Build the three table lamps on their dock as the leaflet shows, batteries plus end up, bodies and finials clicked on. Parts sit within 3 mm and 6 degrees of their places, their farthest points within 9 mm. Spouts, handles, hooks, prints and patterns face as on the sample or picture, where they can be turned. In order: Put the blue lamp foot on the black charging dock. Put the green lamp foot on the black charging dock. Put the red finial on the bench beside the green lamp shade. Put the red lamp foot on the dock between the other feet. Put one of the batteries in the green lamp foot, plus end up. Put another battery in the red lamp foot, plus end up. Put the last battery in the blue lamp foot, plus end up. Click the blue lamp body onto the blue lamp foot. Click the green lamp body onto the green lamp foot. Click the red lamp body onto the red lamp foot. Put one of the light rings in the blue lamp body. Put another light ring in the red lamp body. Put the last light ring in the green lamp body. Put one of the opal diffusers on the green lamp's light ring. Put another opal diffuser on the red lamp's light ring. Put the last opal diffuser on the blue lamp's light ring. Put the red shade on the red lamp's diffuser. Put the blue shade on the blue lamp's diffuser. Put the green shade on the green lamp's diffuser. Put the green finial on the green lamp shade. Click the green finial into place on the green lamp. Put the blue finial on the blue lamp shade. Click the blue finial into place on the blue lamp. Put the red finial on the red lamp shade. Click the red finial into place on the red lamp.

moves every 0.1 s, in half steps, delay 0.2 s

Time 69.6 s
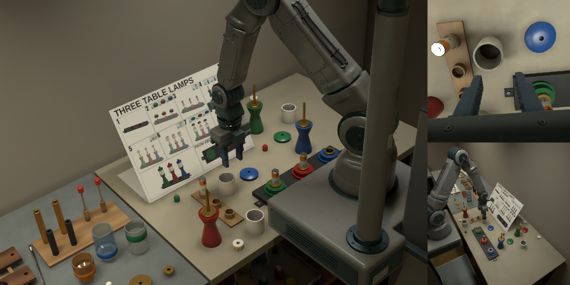C535 R492753581500600500580499560041e518616551

R436516487
R461518492
R484514497
R496508499
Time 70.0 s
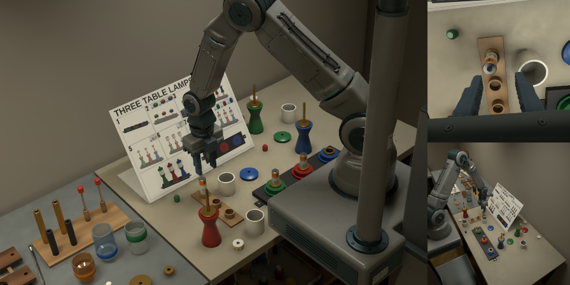C535 R476756577501600500580500560041e510622548

hold
hold
hold
hold
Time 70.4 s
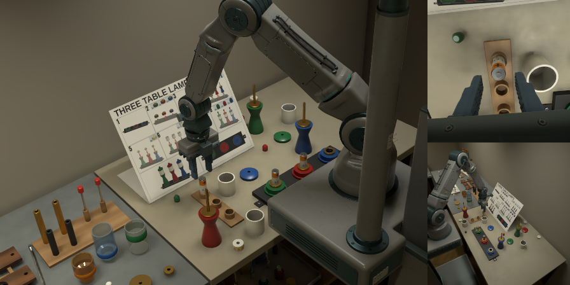C535 R475757577500600500580500560041e510623549

R500514500
R500530500
R500548500
R499556503
R501548502
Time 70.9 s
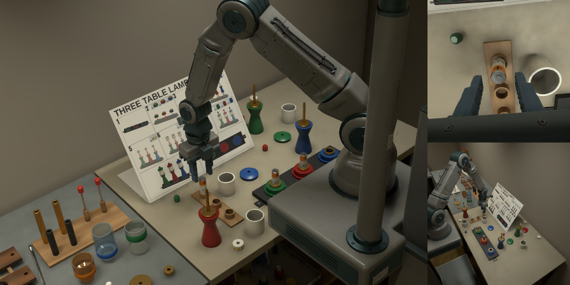C535 R475762577500600500580500560041e507626550

R500532500
R499516498
R500508500
hold
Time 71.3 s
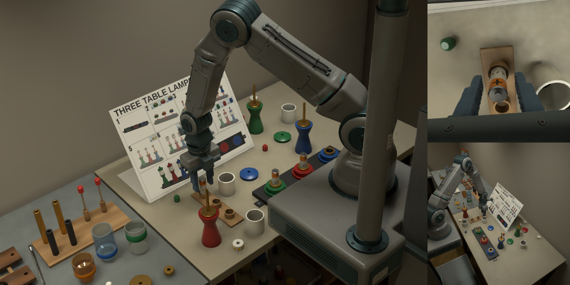C535 R474770577500600500580500560041e504632553

hold
R500500500500500500473
hold
hold
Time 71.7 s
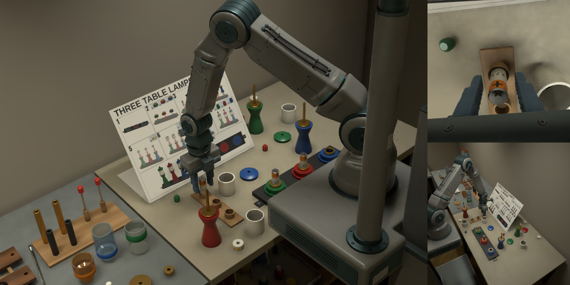C535 R474770577500600500580500560032e504632553

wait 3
R500484500500500500490
R502466499
R507446502
R517438505
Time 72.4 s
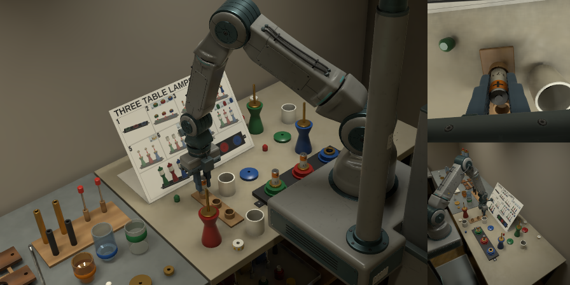C535 R474768577500600500580500560020e505630552

R539436514
R566442524
R590456532
R602472536
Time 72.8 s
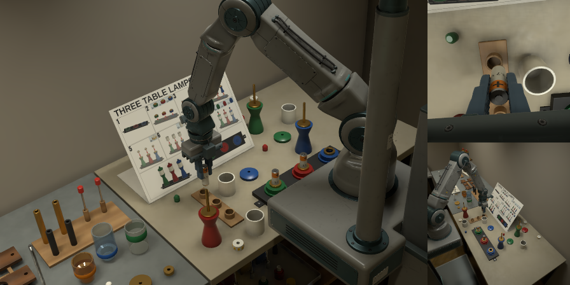C535 R480756579500600500580500560020e514619551

R606488537
R606496537
R608500536
R608502536
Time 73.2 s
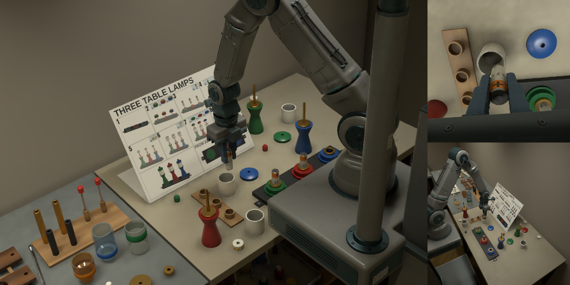C535 R500751586500600500580500560020e527613558

R609504538502500499500
R606506537
R608506536
R607504539
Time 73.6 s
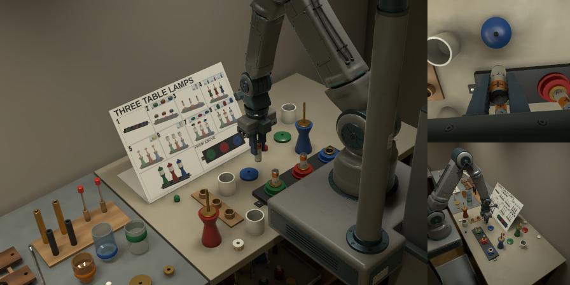C535 R522752593500600500580500560020e539611567

R609504538
R607504539
R608506536
R606506537
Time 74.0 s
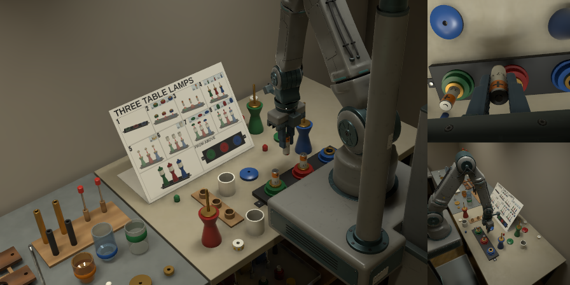C535 R544753601500600500580500560020e554611575

R599506535
R589508530
R565512522
R541516513
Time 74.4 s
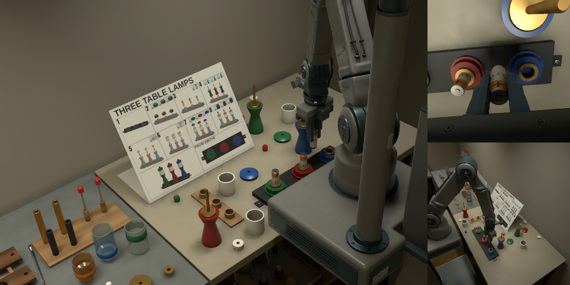C535 R565754608500600500580500560020e569613580

R517514507
R505508502
hold
R500500500
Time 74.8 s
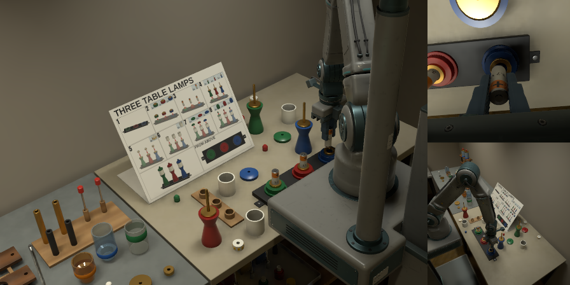C535 R573757610500600500580500560020e573615583

hold
hold
R503508497
R507518495
R507522495
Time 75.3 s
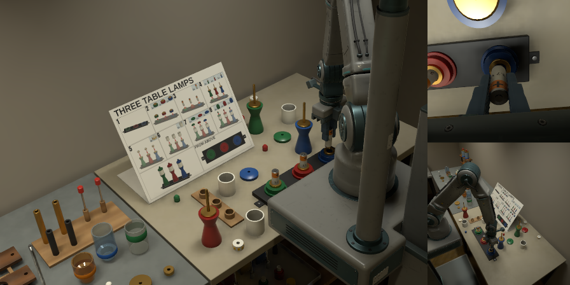C535 R573758610500600500580500560020e573615584

R504518499
R500510500
R500506500
R500502500
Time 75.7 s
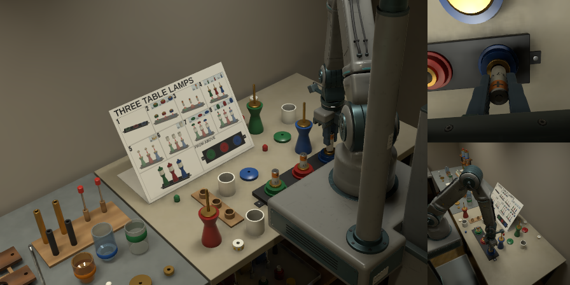C535 R574762610500600500580500560020e574618587

hold
hold
R500510500
R500520500
R500524500
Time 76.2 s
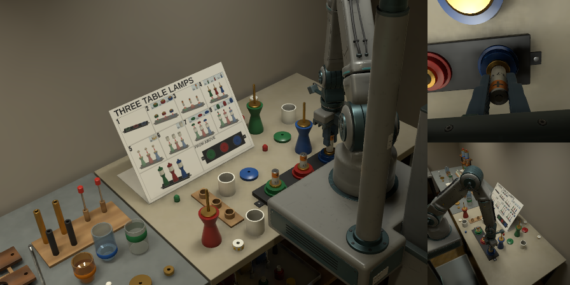C535 R574763610500600500580500560020e574619587

R500520500
R500512500
R500506500500500500516
hold
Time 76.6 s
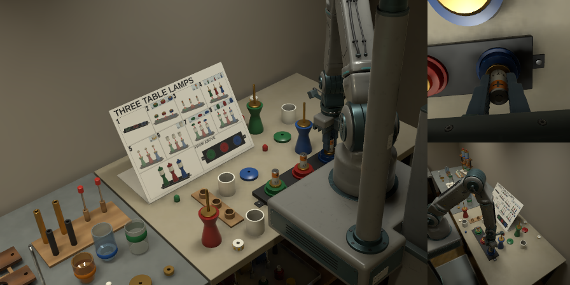C535 R574767610500600500580500560020e574622591

hold
hold
hold
hold
hold
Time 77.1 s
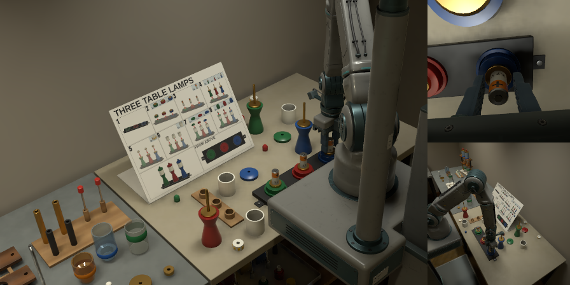C535 R574767610500600500580500560036e574622591

R500482500
R500460500
R498430501
R495408504500500500496
R486398514
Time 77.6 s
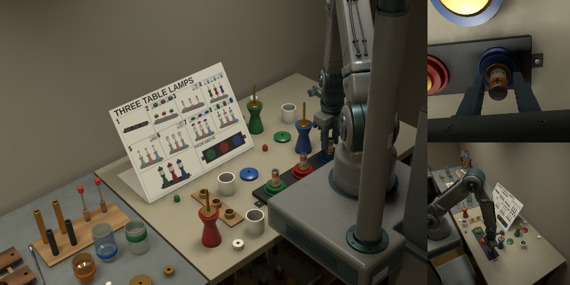C535 R574762610500600500580500560036e574616585

R473400526
R458412544
R446426557
R441444561
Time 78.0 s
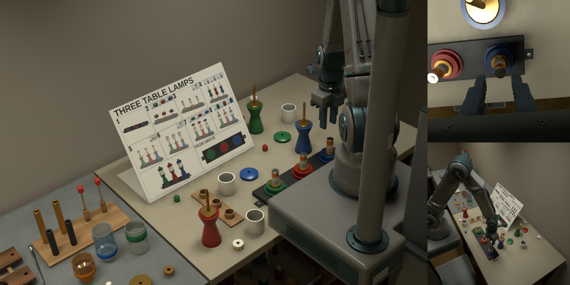C535 R570742613500600500580500560032e571605570

R444460558
R458480544
R473496531
R488504515501500502500
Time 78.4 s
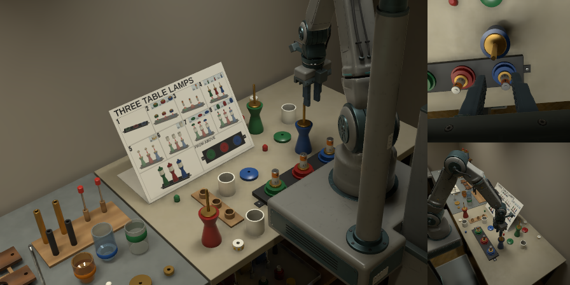C535 R559731625501600500580499560032e566605570

R496504506
hold
hold
hold
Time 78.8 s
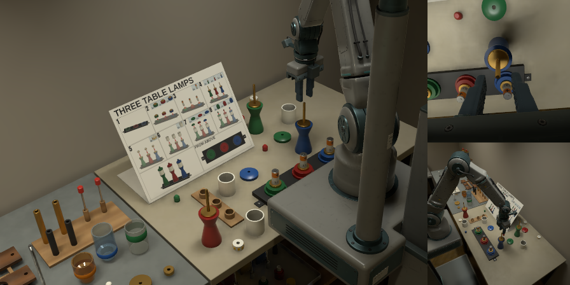C535 R557731628500600500580500560032e566606571

R500514500
R500532500
R499556498
R499568498
R501572497
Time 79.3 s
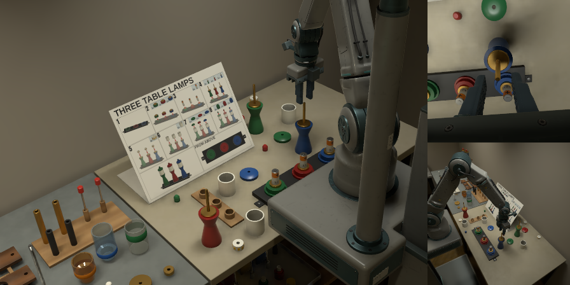C535 R557736628500600500580500560032e565609575

R502564499
R500548500
R500532500
R499516498
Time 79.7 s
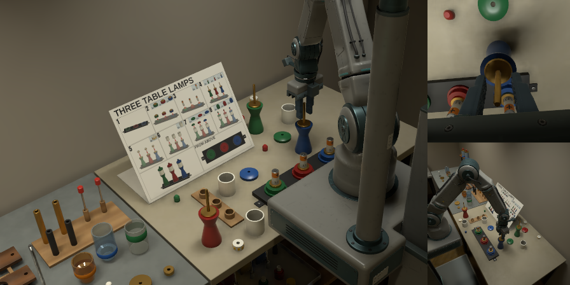C535 R557749628500600500580500560032e564616583

R500508500
hold
hold
R500498500500500500468
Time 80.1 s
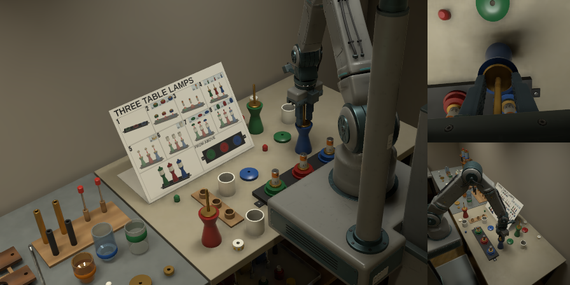C535 R557753628500600500580500560032e564617585

hold
hold
R500500500
hold
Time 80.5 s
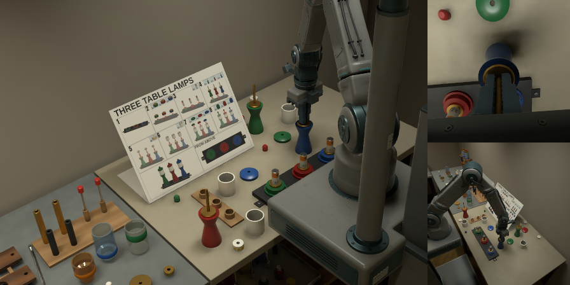C535 R557753628500600500580500560008e564617585

hold
R500484500
R501462497
R509434490
R517414481
R530408470
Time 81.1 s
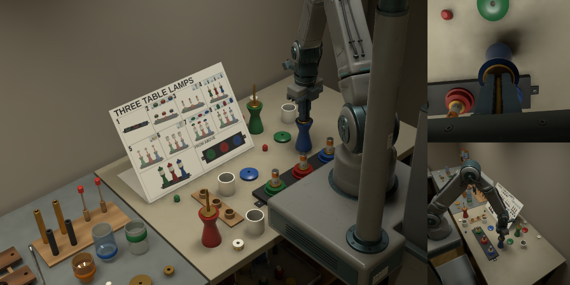C535 R557746627500600500580500560008e565613580

R541412460
R552424448
R554438443
R551462446
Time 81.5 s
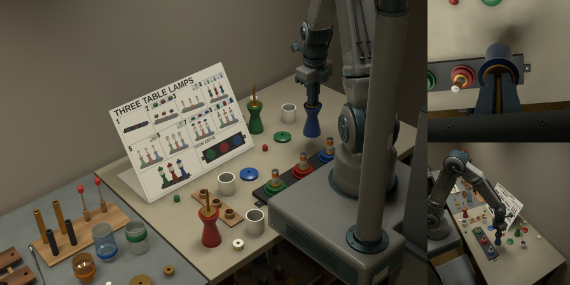C535 R565728619500600500580500560008e570601564

R542486458
R527508474
R512520487
R505518496
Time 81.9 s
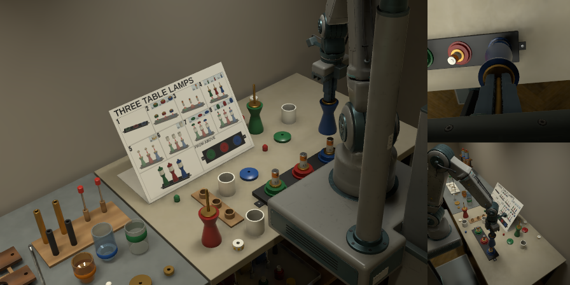C535 R573724610500600500580500560008e574597555

R502510499
hold
hold
hold
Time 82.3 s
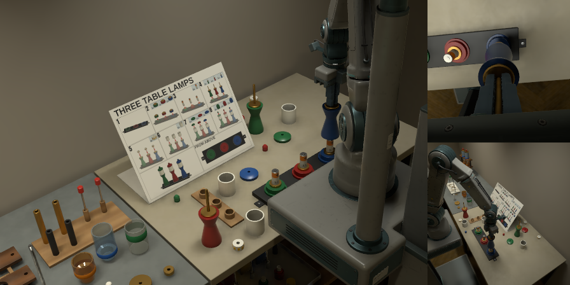C535 R574727610500600500580500560008e574598557

R502518499
R504538499
R501558497
R500564500
R500554500
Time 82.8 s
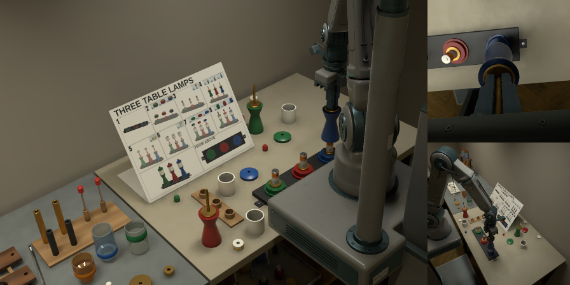C535 R574732610500600500580500560008e574601562

R500534500
R500516500
R499508498
hold
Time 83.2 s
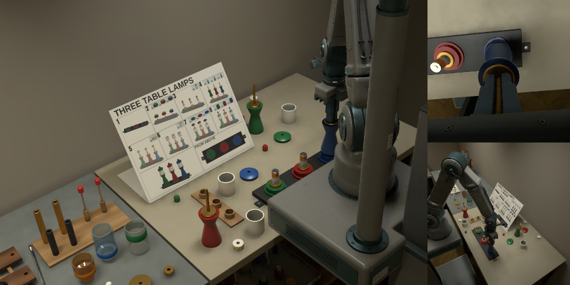C535 R574742610500600500580500560008e574605570

hold
hold
R500506500
R500514500
